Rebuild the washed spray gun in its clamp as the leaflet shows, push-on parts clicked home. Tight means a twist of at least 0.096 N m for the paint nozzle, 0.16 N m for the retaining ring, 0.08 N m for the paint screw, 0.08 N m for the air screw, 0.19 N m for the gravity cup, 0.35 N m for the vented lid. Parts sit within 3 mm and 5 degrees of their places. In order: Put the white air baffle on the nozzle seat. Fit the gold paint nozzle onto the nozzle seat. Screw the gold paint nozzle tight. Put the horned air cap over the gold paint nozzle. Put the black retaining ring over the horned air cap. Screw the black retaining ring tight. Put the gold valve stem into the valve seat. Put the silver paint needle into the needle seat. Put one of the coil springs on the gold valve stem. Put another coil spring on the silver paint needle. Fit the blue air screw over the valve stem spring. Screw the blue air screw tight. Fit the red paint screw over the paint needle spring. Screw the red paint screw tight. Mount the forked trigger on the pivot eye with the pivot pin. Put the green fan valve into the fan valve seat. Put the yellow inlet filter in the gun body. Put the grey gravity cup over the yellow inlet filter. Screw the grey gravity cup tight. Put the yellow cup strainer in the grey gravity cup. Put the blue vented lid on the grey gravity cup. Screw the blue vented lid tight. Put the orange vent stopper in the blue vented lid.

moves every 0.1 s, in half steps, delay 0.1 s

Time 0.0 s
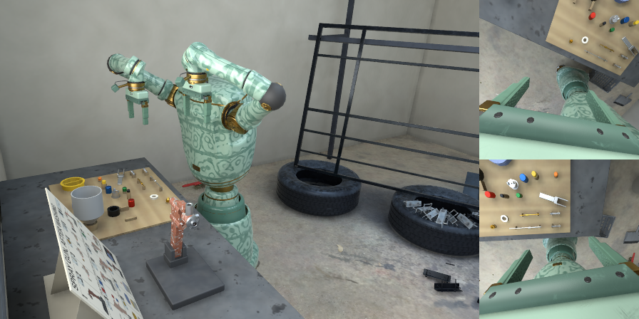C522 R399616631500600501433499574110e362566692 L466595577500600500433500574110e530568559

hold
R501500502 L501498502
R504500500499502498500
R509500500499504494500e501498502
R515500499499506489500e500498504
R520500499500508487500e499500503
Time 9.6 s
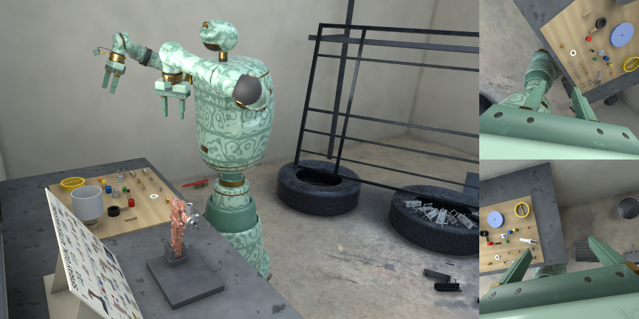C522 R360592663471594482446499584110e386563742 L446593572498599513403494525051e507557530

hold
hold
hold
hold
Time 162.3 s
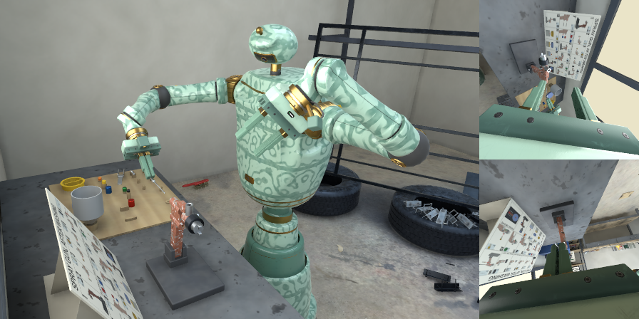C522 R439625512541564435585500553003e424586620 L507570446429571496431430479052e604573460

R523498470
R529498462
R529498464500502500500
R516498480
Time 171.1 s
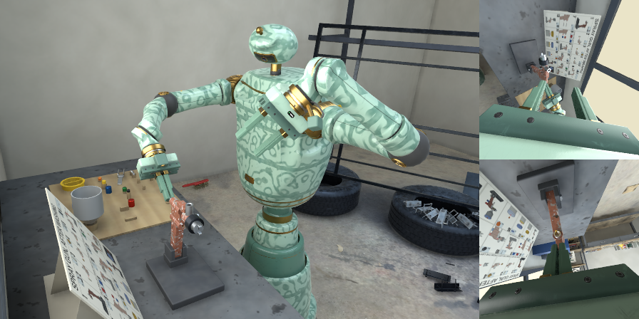C522 R459627481541564435585499553002e436586589 L507570446429571496431430479052e604573460

R508498489
R507498492
hold
hold
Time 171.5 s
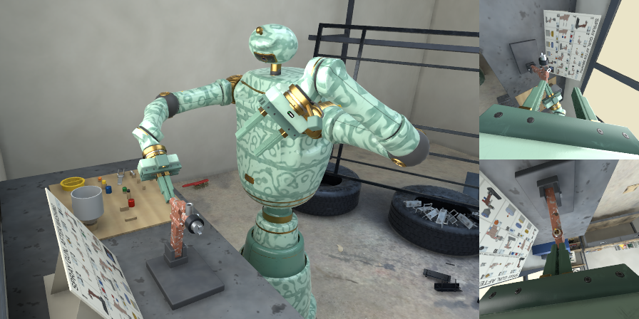C522 R460627479541564435585499553002e437586587 L507570447429571496431430479052e604573460

R502500499500500500518
hold
hold
hold
R497498506
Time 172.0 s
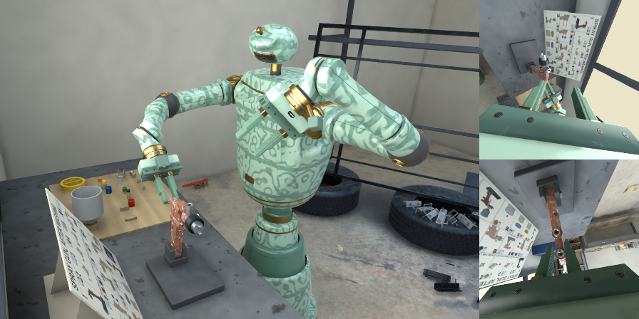C522 R460627479541564435585499553020e437586587 L507570446429571496431430479052e604573460

R492498515
R487498523
R483500527
R485500524
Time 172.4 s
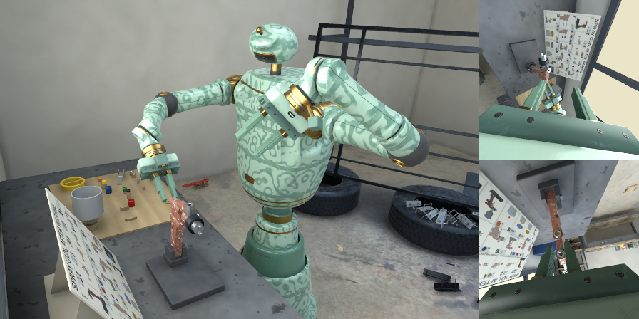C522 R458627482541564435585499553020e434586591 L507570446429571496431430479052e604573460

hold
hold
hold
hold
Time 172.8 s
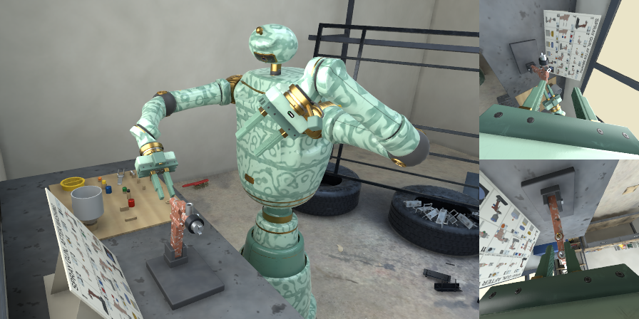C522 R457627484541564435585499553020e433586593 L507570446429571496432430479052e604573460

R470490534499498498530
R441484563498498496500
R425484572497498495500
R420490567
